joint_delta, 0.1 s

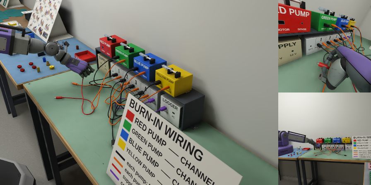R joints -9 71 43 -26 -25 70, 700 91 868, 31 33 -89, 82 -56 8, 0, tips 19 36 104, 20 58 104, 7 32 70, -8 29 64, -17 31 56. Torso joints 704. Base. Camera 730 -1240 1530, 15 85 -51, 98 -18 -1

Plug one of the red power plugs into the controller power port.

R459504527319420752500t501507495i501491495m500500500r500500499l501500501 B500500500
